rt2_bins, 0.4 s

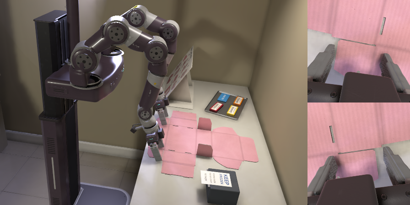R 378 -131 818, 36 5 -93, 1 -100 -5, 86. L 370 169 819, 34 -4 -94, 2 -100 5, 85. Base. Camera 443 -1275 1667, -9 88 -46, 99 14 8

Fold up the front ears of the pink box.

0 129 136 128 128 128 128 22 128 120 127 128 128 128 26 128 128 128
